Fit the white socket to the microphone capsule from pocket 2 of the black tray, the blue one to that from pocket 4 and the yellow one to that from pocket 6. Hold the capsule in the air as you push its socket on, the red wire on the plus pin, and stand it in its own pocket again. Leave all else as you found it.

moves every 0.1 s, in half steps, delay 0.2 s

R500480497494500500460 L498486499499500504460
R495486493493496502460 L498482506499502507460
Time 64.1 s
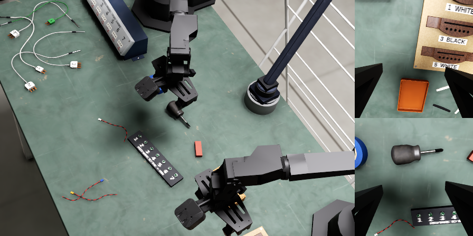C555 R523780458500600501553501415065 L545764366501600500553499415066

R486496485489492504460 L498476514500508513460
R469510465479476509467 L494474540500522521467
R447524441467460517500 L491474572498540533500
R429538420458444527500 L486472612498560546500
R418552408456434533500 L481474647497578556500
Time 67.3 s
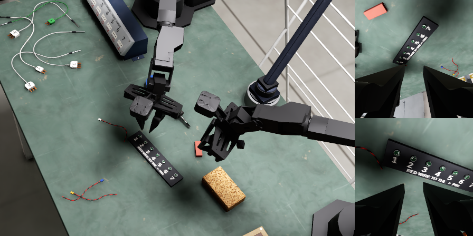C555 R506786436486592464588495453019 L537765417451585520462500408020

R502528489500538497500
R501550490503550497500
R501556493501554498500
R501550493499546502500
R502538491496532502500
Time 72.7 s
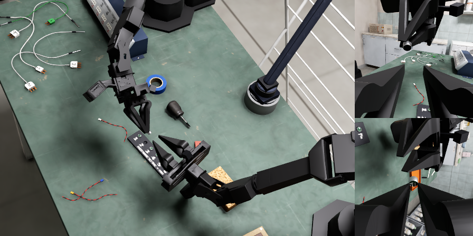C555 R504759418532553421522415452008 L507763415421495562562498579020

L479470506509498505500
L483480504
L487486502
hold
hold
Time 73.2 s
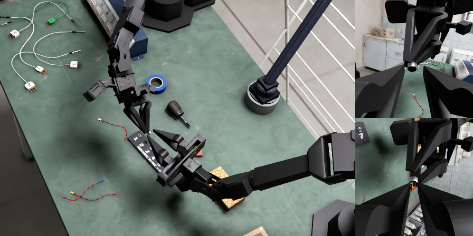C555 R504759418532553421522415452008 L504759416421492560561494579020

hold
L493484499
L493486496500498503500
L491486495
hold
L493486496
L493486496
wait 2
L494484498500500503480
hold
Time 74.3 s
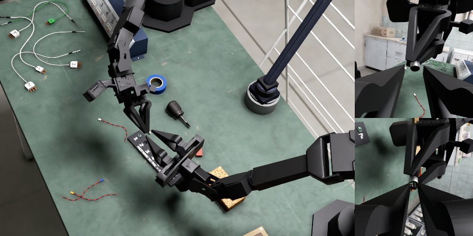C555 R504759418532553421522415452008 L503760416420492560561494579020

hold
hold
L494482495502498504500
hold
hold
R503462500492500501506
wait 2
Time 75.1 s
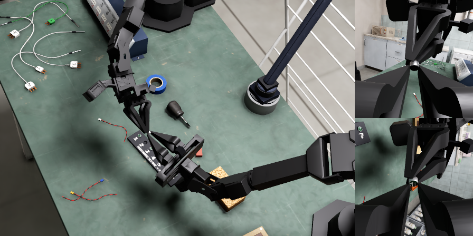C555 R503759418532553421522415452009 L503760416421493561561494579009

hold
R502462501
R496452510 L497476497
R491442519492500503500 L500472500500500506500
R481432531 L498476499
R473420540492498506500 L496480499
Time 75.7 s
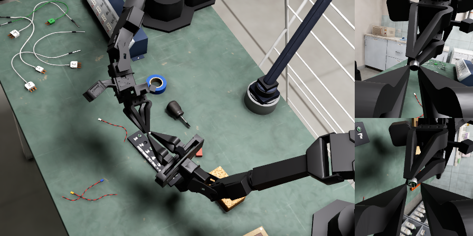C555 R503760419532553422522415452014 L503760416420493560561494579009

R471424543490492515500
R469442542491486526500
R466480539495470546500 L496480499496502510500
R462514538499454565500 L496480502488504516500
R458532543503436582500 L496480505471506530500
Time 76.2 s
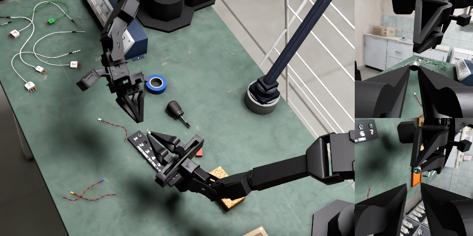C555 R497758426532558425539420455014 L503760416421493561561496579009

R452542546505424592500 L498480509454510547500
R450554549508416594500 L500478513437516567500
R449558553513410593500 L503478515425520581500
R451560553516404588500 L506476518417522593500
R454558553523400583500 L504476520418524598500
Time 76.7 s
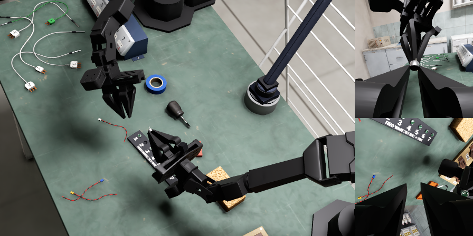C555 R490769435526578443590459486014 L504759418428492569562539568009

R451560553527396579500 L506474521420526605500
R451560553532394573500 L504474522423526608500
R453562555539392565500 L508474525426528613500
R454560553543396558500 L509474526429530616500
R459558547540408548500 L509474526433532617500
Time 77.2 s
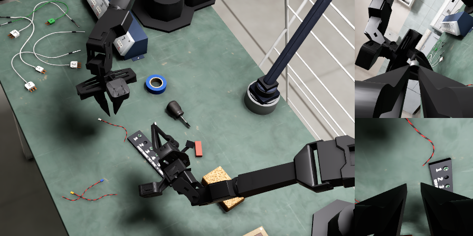C555 R480783446510596474586505551014 L505758423447493585519596519009

R467554535535424536500 L510474525439534617500
R478550523524448524500 L509476521447532607500
R487546512515470513500 L508478515457528592500
R493534505 L505480510471520567500
R499524502502494504500 L502480504482512542500
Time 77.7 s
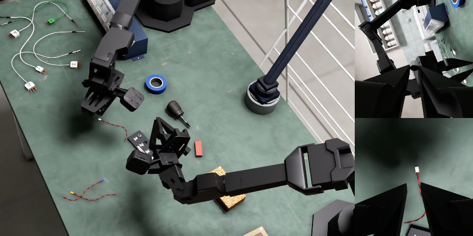C555 R474796454494600498550505586014 L508756427469502595448584482009

L499482502492508525500
L497482500497504513500
hold
hold
R500498497 L500474500
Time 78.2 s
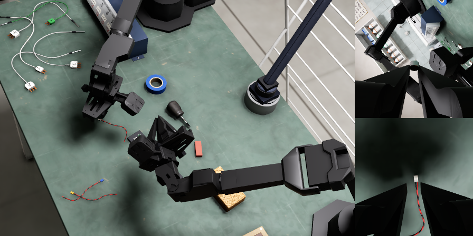C555 R474799454492600499548505588014 L508755428475505597434572479009

R501500498498498499500 L501468498502500507500
R501508498500494500500 L501466498
R503516500500492500500
R503522503500492500500
R503524503500492500500
R504520501500492500500
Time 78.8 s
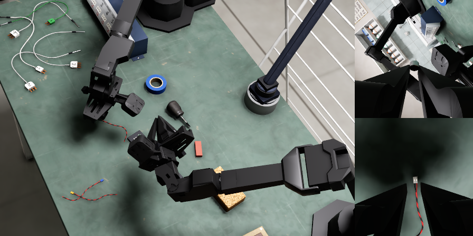C555 R474803455493600500545503589014 L508755428475505597434572479009

R503514500
R501506498498496499500
hold
hold
R501500498498498499486
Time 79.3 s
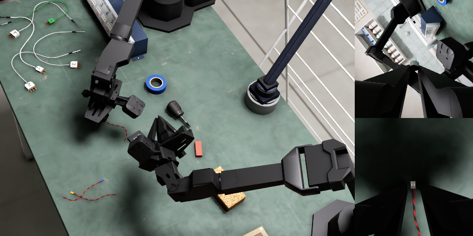C555 R474805455493600500542503590013 L508755428475505597434572479009

hold
hold
R503500503500500500500
hold
hold
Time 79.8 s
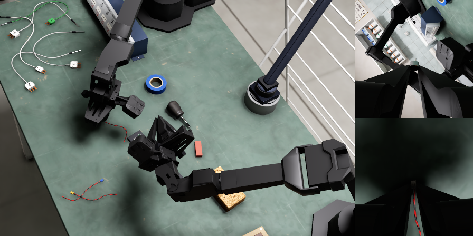C555 R474805455493600499542504591004 L508755428475505597434572479009

R501470493496500502500
R499440486490498502500
R500422484489498504500
R502406483
R506402490488492505500
R518406497491480508500
R544404507491454513500
R575402514491428519500
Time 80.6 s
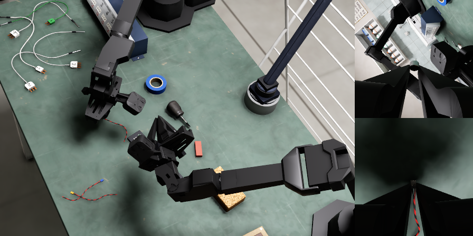C555 R475798455493600499539504592004 L508755428475505597434572479009

R605390514491398526500
R622380505488378532500
R628374489486366538500
R623370471482364542500
R614366448478368544500
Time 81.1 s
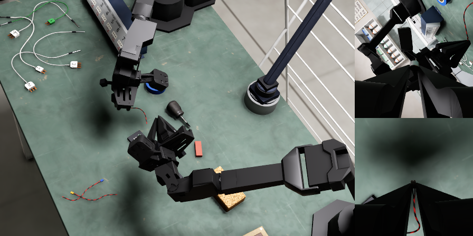C555 R493785458481598490472505596004 L508755428475505597434572479009

R604364426475376547500
R584386412478392544500
R567406404480412538500
R542426412485440527500
R524450426491464519500
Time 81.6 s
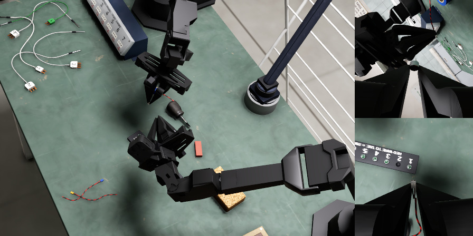C555 R512767446474589462411493545004 L508755428475505597434572479009

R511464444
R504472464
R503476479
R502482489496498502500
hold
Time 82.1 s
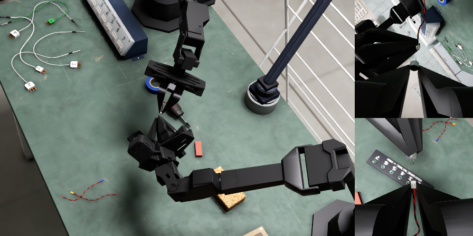C555 R515763436473586456406487531004 L508755428475505597434572479009

R502484494
hold
hold
hold
hold
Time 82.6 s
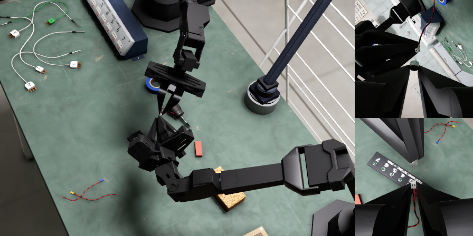C555 R515763436473586456406486531004 L508755428475505597434572479009

R502482494502500501500
R502482494509502502500
R501480493519506503500
R501480490526510504500
R501480490526510504500
R502482491519508503500
R504484495511504502500
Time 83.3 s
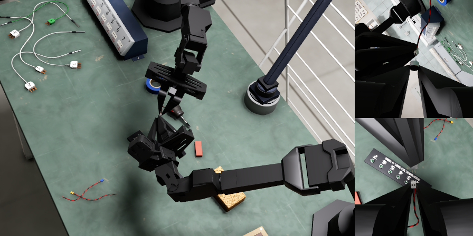C555 R514761435469590469408480533004 L508755428475505597434572479009

hold
hold
R501476498493504499500 L502466501500500513500
R498468499489508498500 L503466503498500517500
R498466499487508497500 L505466504498502517500
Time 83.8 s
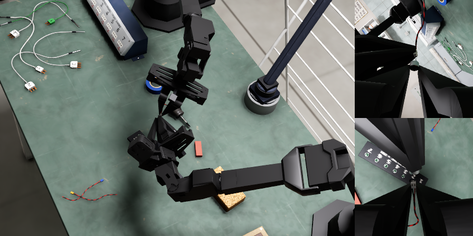C555 R515761434468592476409477533004 L508755428475505597434572479009

R498466499489506498500 L506466508
L508468512
R497462500 L510468513501504508500
R496460499490500499500 L511470515
R496458499489500501500 L513472519500506506500
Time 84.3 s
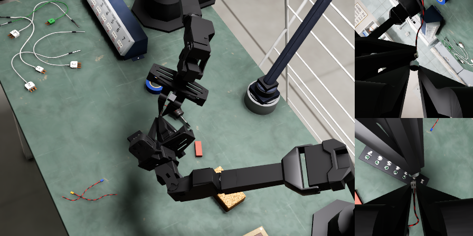C555 R515762434468591475410479537004 L508755429475505597431569479009

R494454498490498502500 L516474524502506501500
R491452498489494504500 L518476528502508494500
R490450496490490505500 L521478534503508487500
R488448495 L524482539503510484500
R488446495485502503500 L524480542500510500500
R487446494480512499500 L526480543497512519500
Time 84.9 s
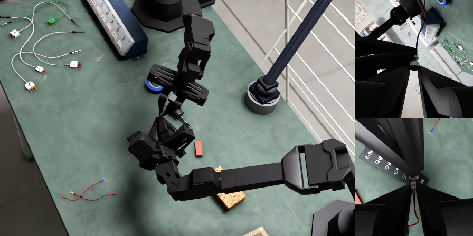C555 R515762434468591475409478534004 L509756429476506597435573479009

R487446494482510500500 L525480545498512517500
R485448495486502501500 L523478538500510506500
L523478538503510497500
R487448497489496504500 L522478535
R490458499492498501500 L513468522503504503500
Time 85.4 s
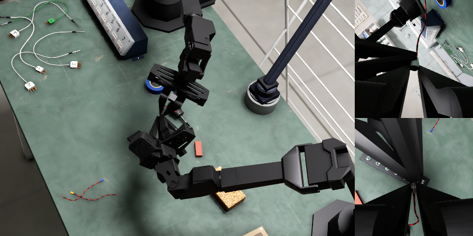C555 R515761434468591474409478537004 L509756430477506597434572479009

R495466503493500499500 L503460508505500507500
L503460505
R495464503 L503460508
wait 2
R495464503493502499510
R495464503493502499508 L505462510
hold
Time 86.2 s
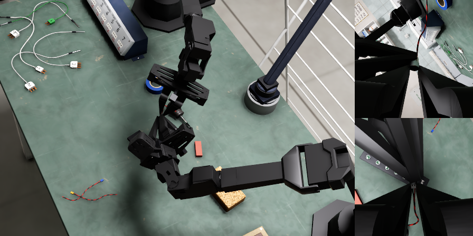C555 R515761434468591474409478536007 L509756430477506597435573480009

L505464504
R497460503490500499500 L503466500
R500452503 L501468496499500507500
R503448503487498500500 L501470493
R503446503484498500500
